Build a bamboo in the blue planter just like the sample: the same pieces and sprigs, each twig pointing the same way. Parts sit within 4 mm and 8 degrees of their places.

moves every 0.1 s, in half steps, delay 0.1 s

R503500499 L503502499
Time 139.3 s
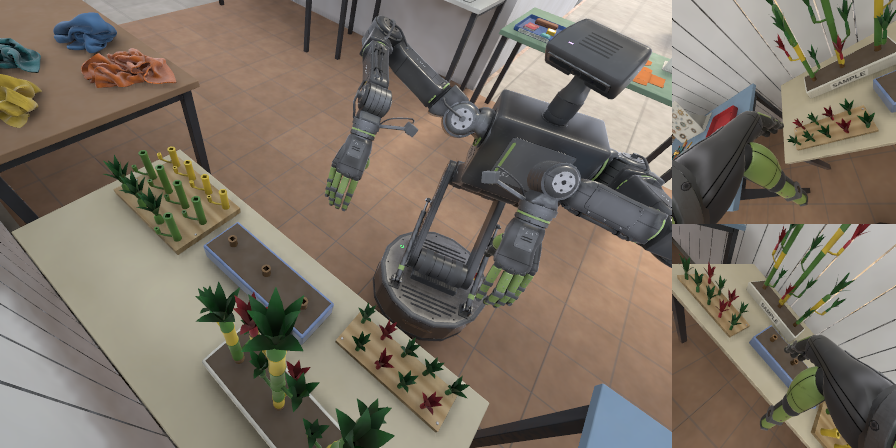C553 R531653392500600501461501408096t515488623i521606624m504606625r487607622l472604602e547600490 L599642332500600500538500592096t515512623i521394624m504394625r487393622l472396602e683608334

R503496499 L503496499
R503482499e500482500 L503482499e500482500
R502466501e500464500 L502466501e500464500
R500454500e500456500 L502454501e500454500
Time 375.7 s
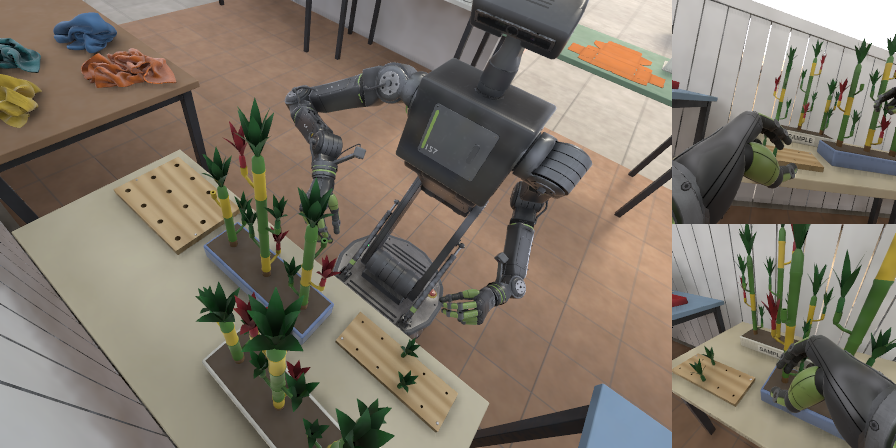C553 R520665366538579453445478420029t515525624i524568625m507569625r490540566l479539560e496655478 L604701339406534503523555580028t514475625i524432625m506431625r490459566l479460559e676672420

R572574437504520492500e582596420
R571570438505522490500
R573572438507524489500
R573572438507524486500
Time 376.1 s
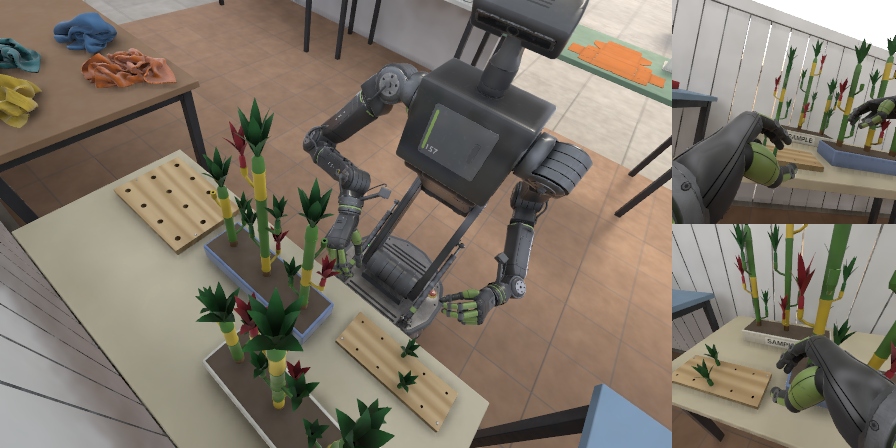C553 R538683350536578449432485429029t515525624i524568625m507569625r490540566l479539560e514677460 L604701339406534503523555580028t514475625i524432625m506431625r490459566l479460559e676672420

R572572437505524488500e602544441
R571572438505522490500e597530444
R571570438505520490500e593520445
R569566436504516492500
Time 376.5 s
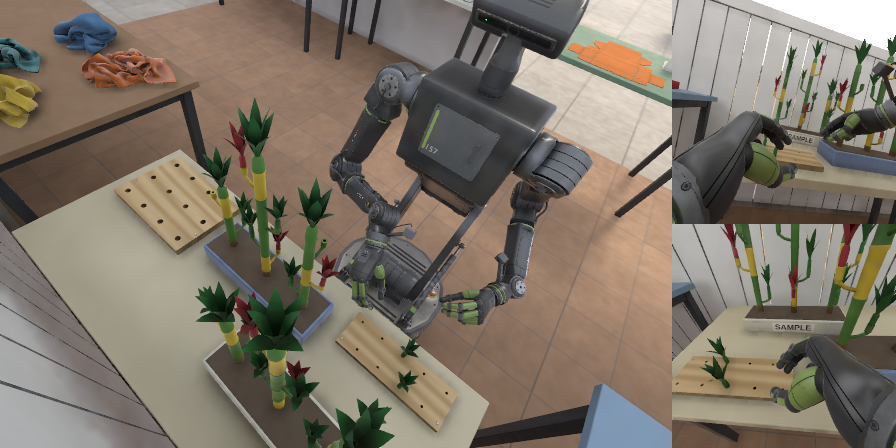C553 R554698336534577446419495442029t515525624i524568625m507569625r490540566l479539560e536687447 L604701339406534503523555580028t514475625i524432625m506431625r490459566l479460559e676672420

R559556440502512493500
R546544446e527492446
R529530454e492486447
R515518469500502500500e481486459
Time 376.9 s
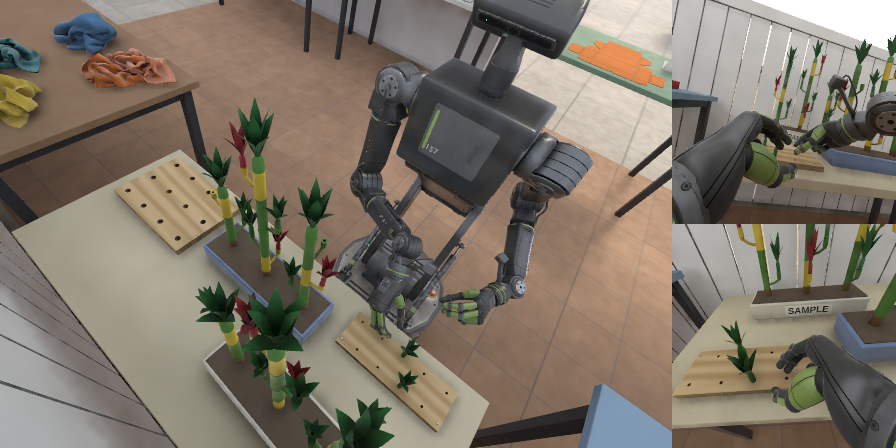C553 R568710323533577445414500449029t515525624i524568625m507569625r490540566l479539560e550688434 L604701339406534503523555580028t514475625i524432625m506431625r490459566l479460559e676672420

R509508482e487490475
R500504494
hold
hold
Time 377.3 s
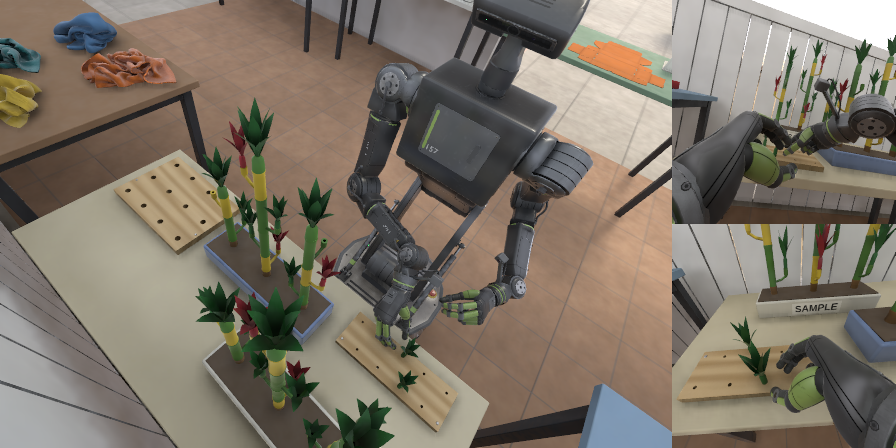C553 R570712318532577444413500450029t515525624i524568625m507569625r490540566l479539560e548686428 L604701339406534503523555580028t514475625i524432625m506431625r490459566l479460559e676672420

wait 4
R498502501
hold
hold
R504508489e490494485
R510516478e484488469
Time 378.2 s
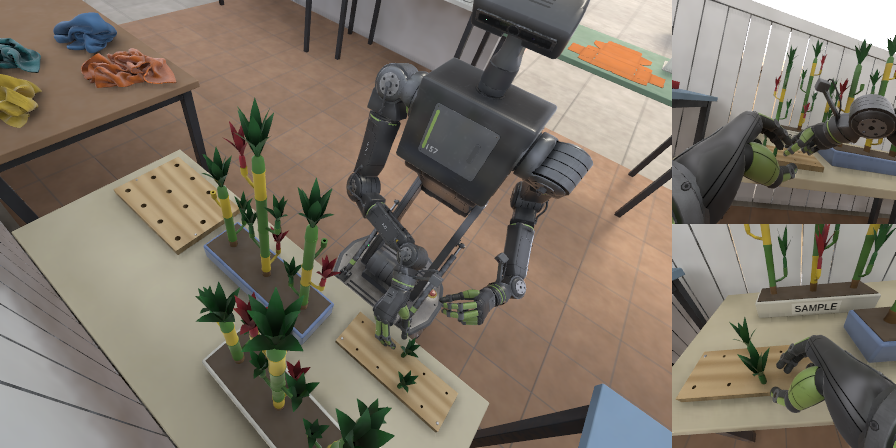C553 R570713318532577445413500450029t515525624i524568625m507569625r490540566l479539560e548686428 L604701339406534503523555580028t514475625i524432625m506431625r490459566l479460559e676672420

R512516471e486484462
R515514471t500505500i500495500m500495500e492482462
R513510476e496484467
R509508482t500505500i500495500m500495500e496488477
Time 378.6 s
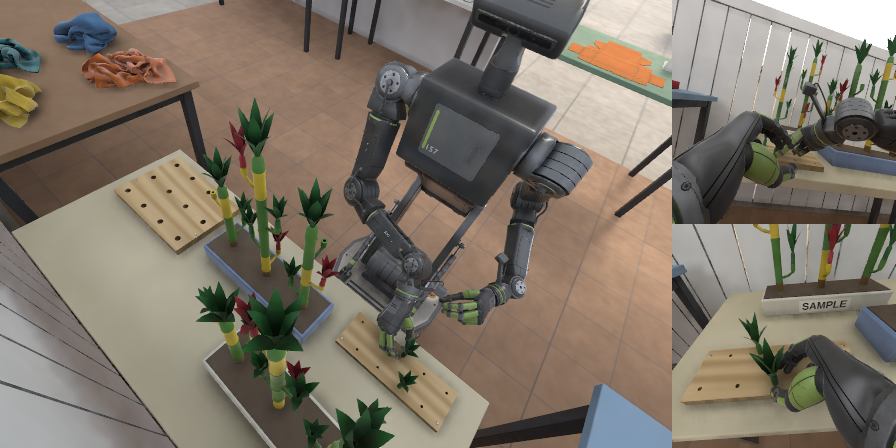C553 R573716312532577444413500450024t515527624i524566626m507566625r490540566l479539560e545683421 L604701339406534503523555580028t514475625i524432625m506431625r490459566l479460559e676672420

R505504490t499504500i500495500m499495500
Rt499504500i500495500m499495500
Rt500504500i500494500m500495500
Rt500505500i500494500m500495500
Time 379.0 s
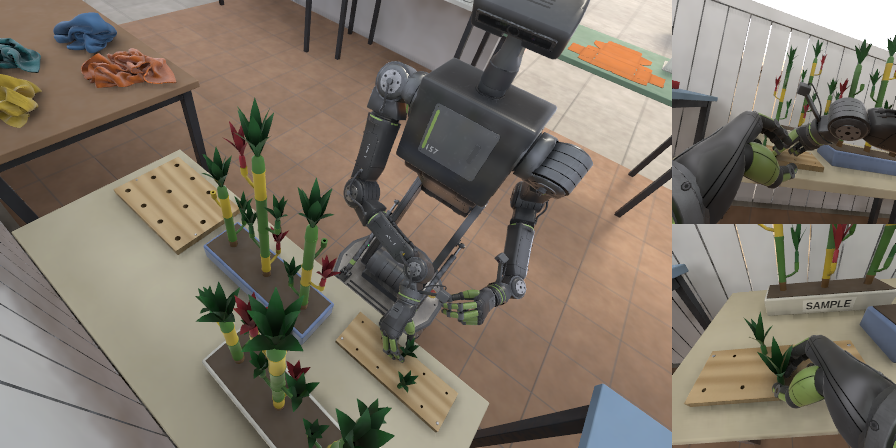C553 R574716310532577444413500450013t515532624i524560626m506560625r490540566l479539560e545681418 L604701339406534503523555580028t514475625i524432625m506431625r490459566l479460559e676672420

Rt500505500i500494500m500495500
Rt500500499i500494500m500495500
Rt500503499i499498499m500499499
Rt501509497i499497498m500498498r500500499l500500499
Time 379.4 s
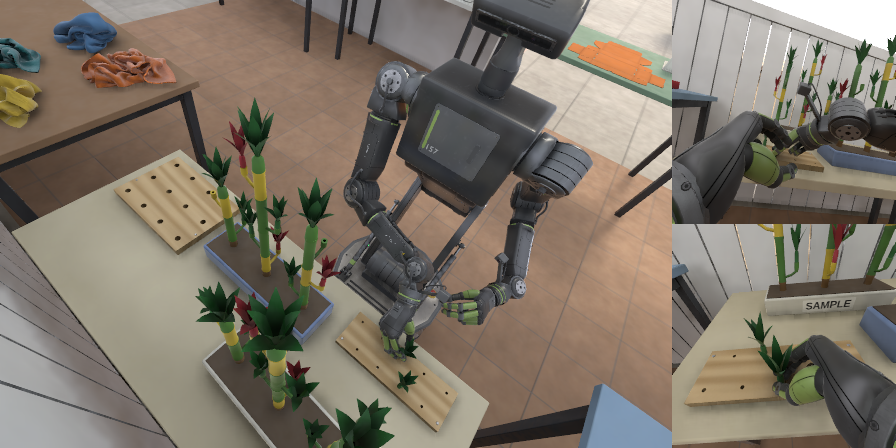C553 R574716311532577444413500450007t515533625i524554626m506556626r490540566l479539560e545681418 L604701339406534503523555580028t514475625i524432625m506431625r490459566l479460559e676672420

Rt502514496i499498498m500497498r500500497l501500497
R500500500t501514496i499496498m499495498
R500488500t501509498i499497499m499496499r500500497l501501497e485492492
R497474500t500508498r500500497l501501497e471486485
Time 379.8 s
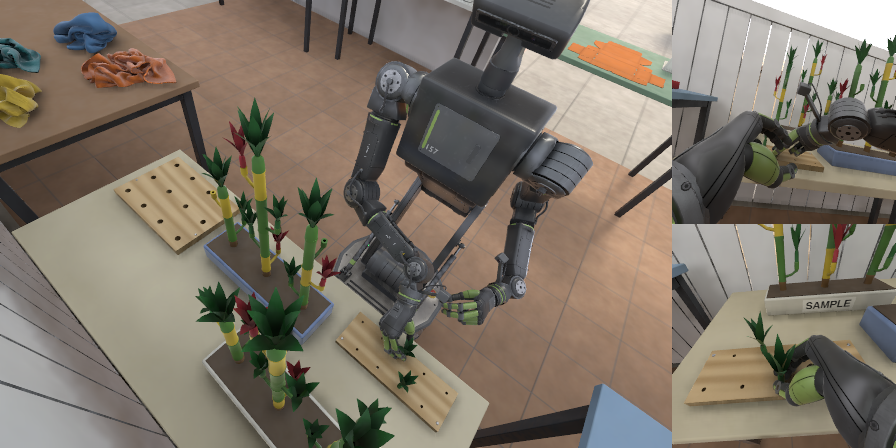C553 R574716311532577445413500450005t515536624i524555625m506557625r490540564l479539557e545681418 L604701339406534503523555580028t514475625i524432625m506431625r490459566l479460559e676672420

R497470500m500496498r500500497e474486485
R500476500r500500497l500500498e483488489
R500488500r500500497l500500498
hold
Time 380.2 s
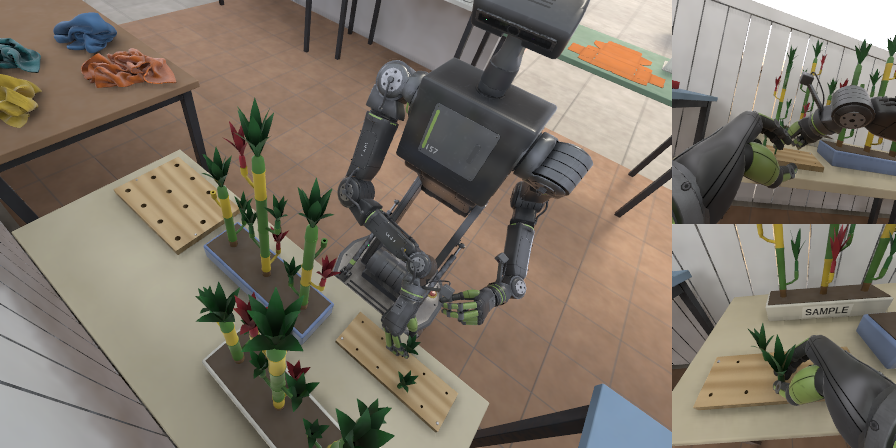C553 R574710311532577444413500450005t515536624i524555625m506557625r490540560l479540554e540678415 L604701339406534503523555580028t514475625i524432625m506431625r490459566l479460559e676672420

hold
R489486509r500501498l500501499e474494501
R476468521e452486502
R462450535e440488516
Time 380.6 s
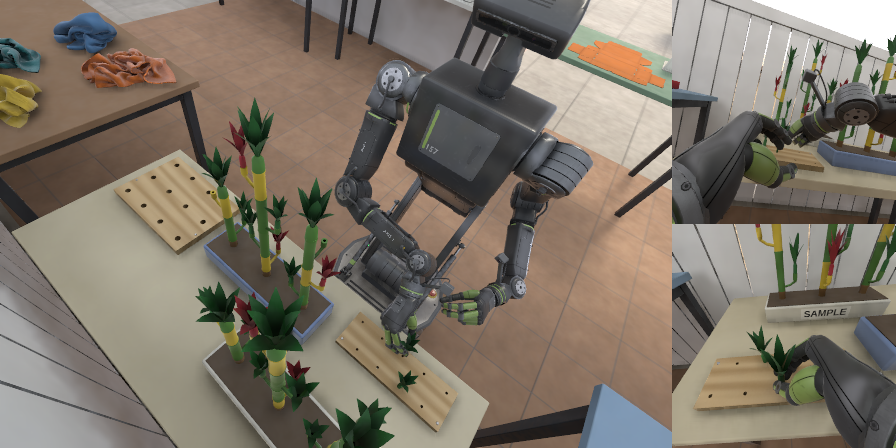C553 R573709311532577444413500450005t515536624i524555625m506557625r490540558l479540553e538678414 L604701339406534503523555580028t514475625i524432625m506431625r490459566l479460559e676672420

R451434547t500510497i499496499m500495498r499501499l500501499e438490529
R443422553t500511496i499495498e435488534
R438416557m500494498r499501499e436484536
R436416557502498499500t501511496r500502499e437480534
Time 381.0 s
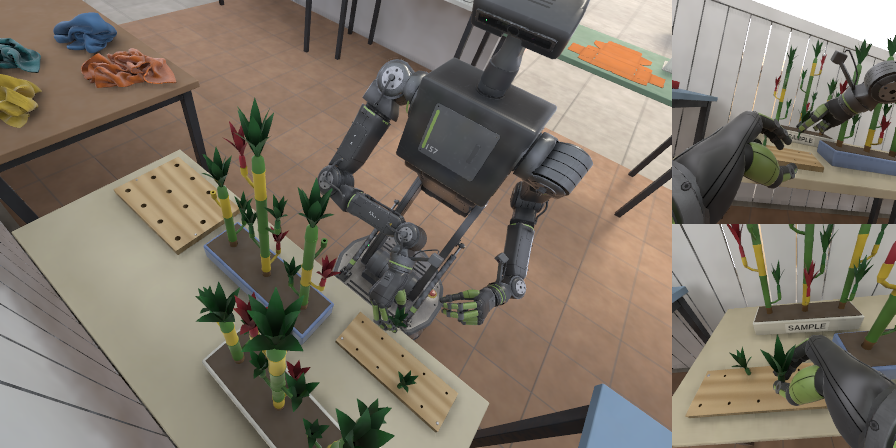C553 R562692323532577444413500450005t515536624i523554625m506557625r490541557l478541551e524675420 L604701339406534503523555580028t514475625i524432625m506431625r490459566l479460559e676672420

R437416556e439474533
R437416556502496496500e436468533
R437416556503494495500e435462534
R436416557505492493500e436458536
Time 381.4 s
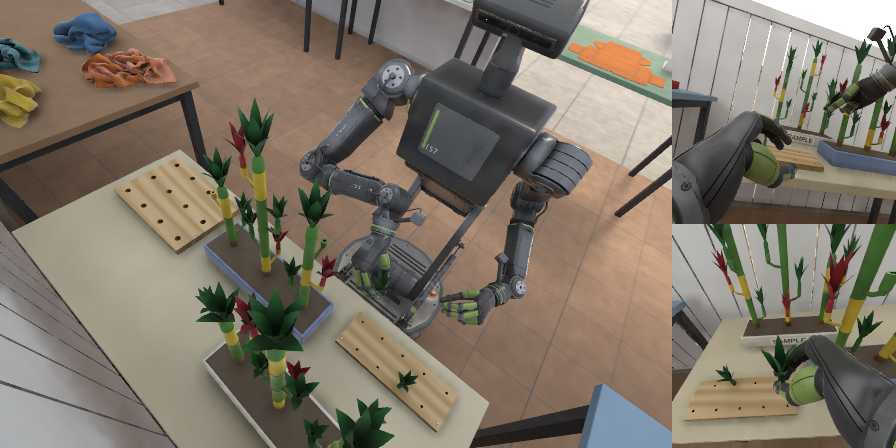C553 R550676334534577445414502449005t515536624i524554625m507557625r490543556l478542551e510669427 L604701339406534503523555580028t514475625i524432625m506431625r490459566l479460559e676672420

R436416557507490489500e437452540
R434414555507488486500e440446543
R434414555507488486500e443442548
R434414555508486488500
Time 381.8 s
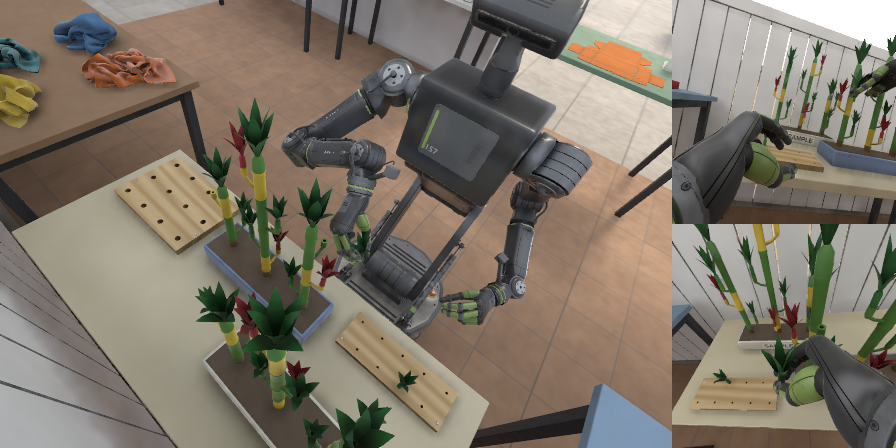C553 R534655348545576452419511442005t515536624i524554625m507557625r490543556l478542551e497659436 L604701339406534503523555580028t514475625i524432625m506431625r490459566l479460559e676672420

R434414555508486488500
R436414554505490488500
R437416556505492488500
R435420560506496492500
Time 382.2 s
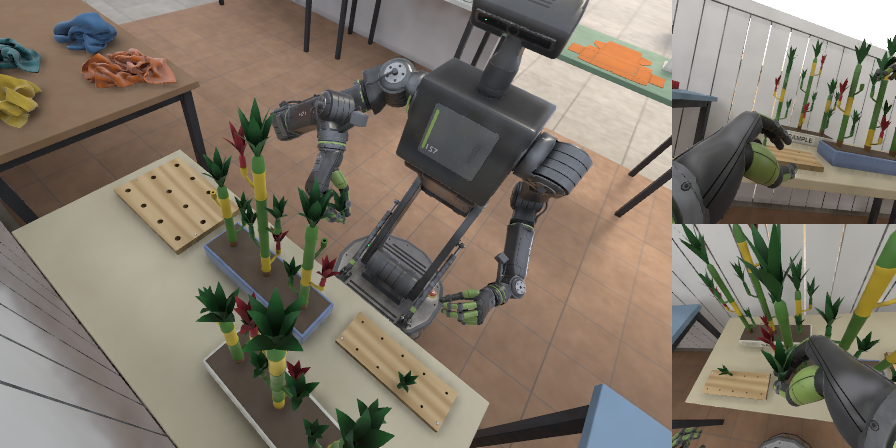C553 R521635361555574460426521437005t515536624i523554625m507557625r490543556l478542551e487646447 L604701339406534503523555580028t514475625i524432625m506431625r490459566l479460559e676672420

R432424562505502496500
R429436568502506499500
R426448573498510501500
R422464579498514504500
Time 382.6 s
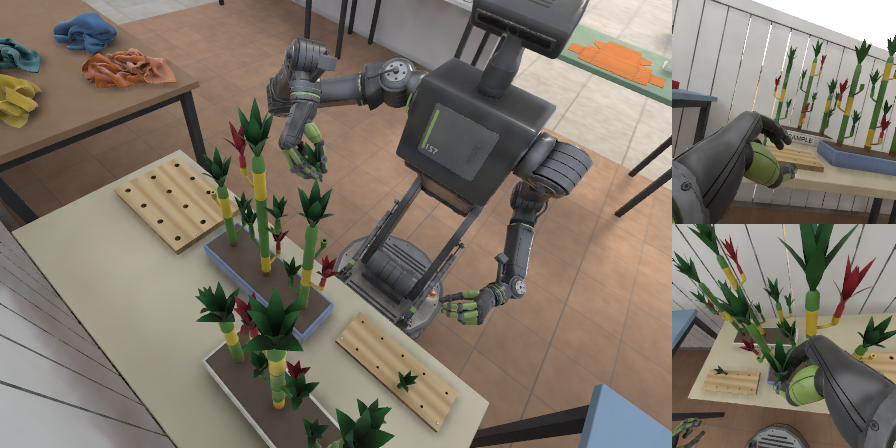C553 R506620376556573461425525439005t515536624i524554625m507557625r490543556l478542551e482636458 L604701339406534503523555580028t514475625i524432625m506431625r490459566l479460559e676672420

R421478583498516507500t501509497i500497499
R424494580498516510500t500508498i500498500m499495498e525488602
R428506576498518513500e534504589
R430518572496520514500t500509497e538530564
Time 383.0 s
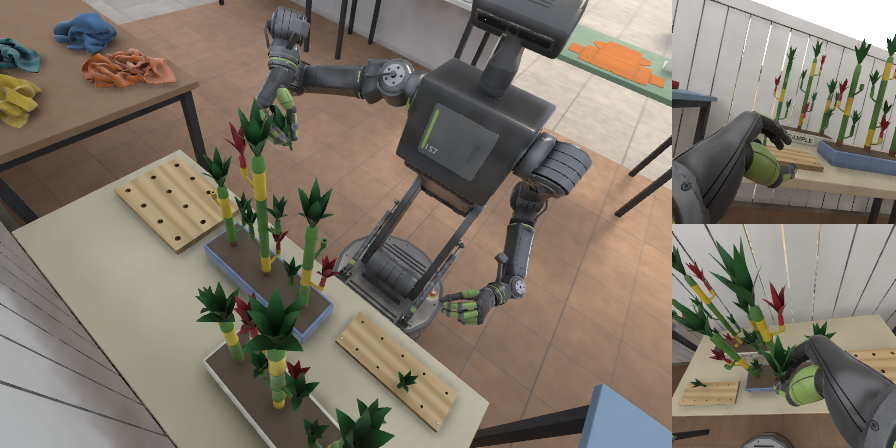C553 R490616391548575454418520447005t515536624i524554625m506557625r490543556l478542551e485631480 L604701339406534503523555580028t514475625i524432625m506431625r490459566l479460559e676672420

R433526569496520514500t501510496i499497498m500495497e538560533
R429536568497520515500t501512496i499496498m500494497
R421548564497522515500
R418560551497524515500
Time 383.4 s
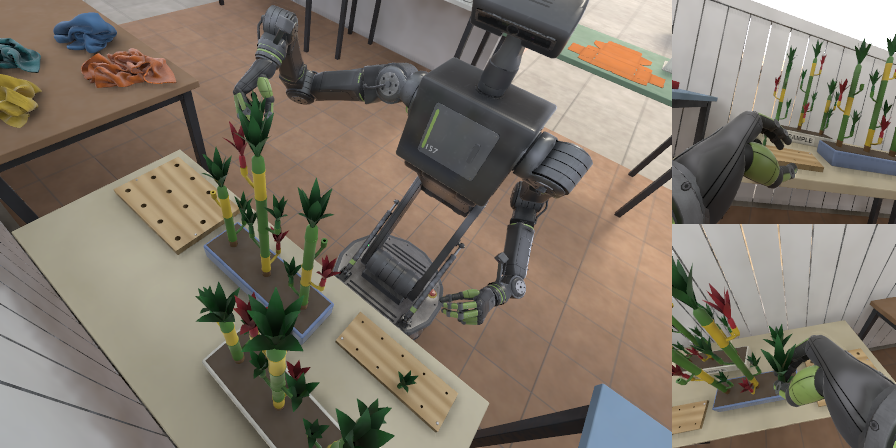C553 R472621409530577444408507461005t515536624i524554625m506557625r490543556l478542551e494642489 L604701339406534503523555580028t514475625i524432625m506431625r490459566l479460559e676672420

R414572528497524515500
R418580499499522514500
R428586467499520511500
R442580450499516508500
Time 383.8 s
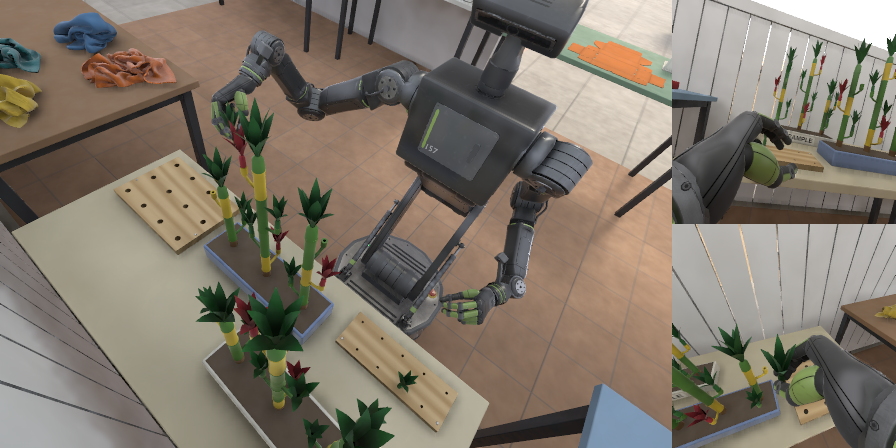C553 R453636413512578439403497476004t515536624i524554625m506557625r490543556l478542551e503657488 L604701339406534503523555580028t514475625i524432625m506431625r490459566l479460559e676672420

R458568444500510506500
R472550448
R484534459
R491520474
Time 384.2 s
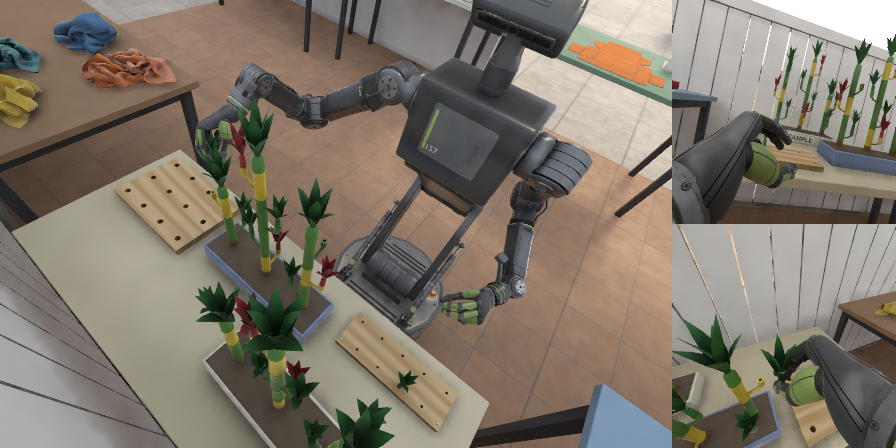C553 R445648404507578438402494482004t515536624i524554625m506557625r490543556l478542551e504662483 L603701339406534503523555580028t514475625i524432625m506431625r490459566l479460559e676672420

R497510487t500509497i499497499
Rt500507498i499498499m500495498
hold
hold
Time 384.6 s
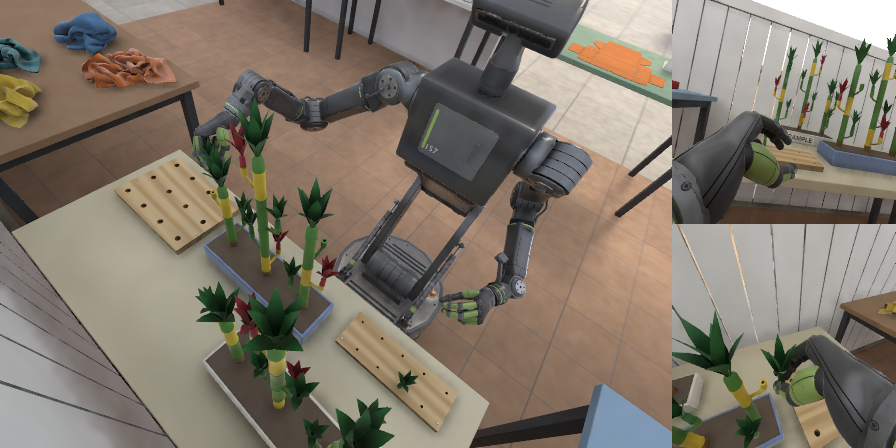C553 R444651401506578438402494482005t515536624i524554625m506557625r490543556l478542551e504662481 L604701339406534503523555580028t514475625i524432625m506431625r490459566l479460559e676672420

Ri500498500
hold
hold
hold
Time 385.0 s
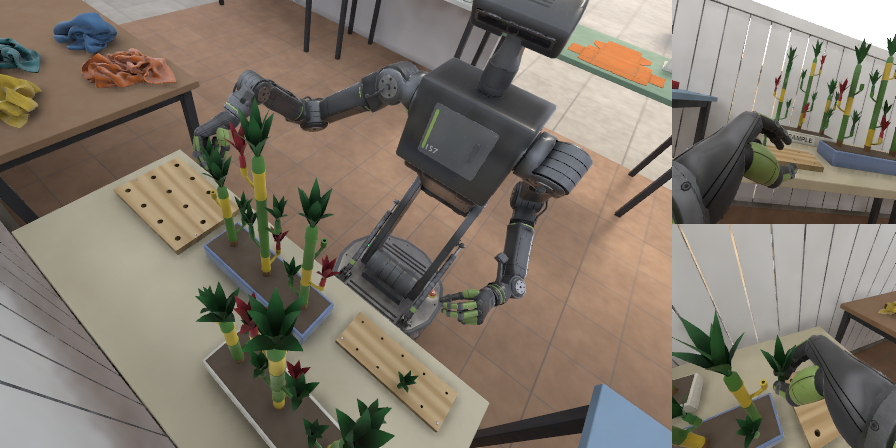C553 R444651400506578438402494482005t515535624i524554625m507557625r490543556l478542551e504662481 L604701339406534503523555580028t514475625i524432625m506431625r490459566l479460559e676672420

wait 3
R502500499
hold
hold
R500502497
hold
R501504486
R502504472503500500500
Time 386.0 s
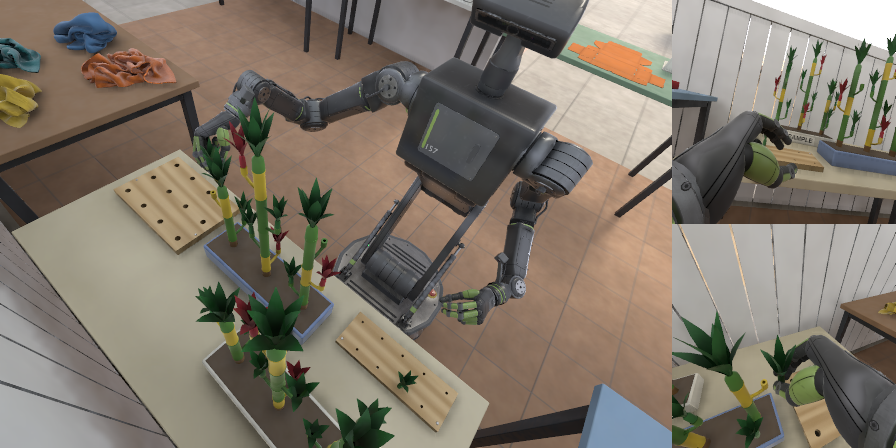C553 R444651400506578438402494482005t515535624i524554626m507557625r490543556l478542551e504662481 L604701339406534503523555580028t514475625i524432625m506431625r490459566l479460559e676672420

R502504459
R502506456502502499500
R502508465502502499500
R502508477
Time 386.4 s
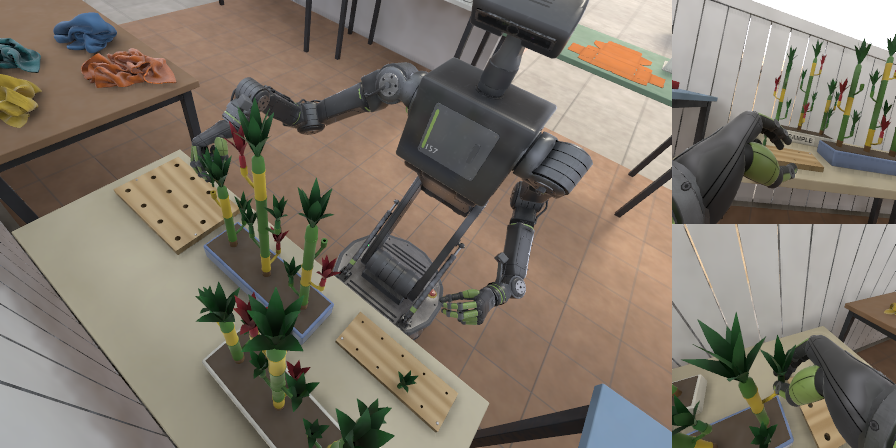C553 R444652393506579439402494482005t515535624i524554626m507557625r490543556l478542551e501662476 L604701339406534503523555580028t514475625i524432625m506431625r490459566l479460559e676672420

R501506489
hold
hold
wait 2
R502508499
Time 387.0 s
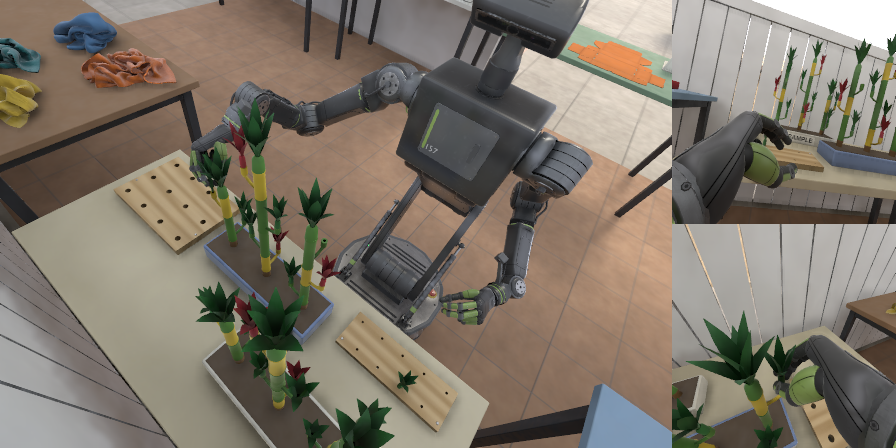C553 R444653390506579439402494483005t515535624i524554626m507557625r490543556l478542551e501662474 L604701339406534503523555580028t514475625i524432625m506431625r490459566l479460559e676672420

R502516499
R499518498
R499518498500500497500
R500518500
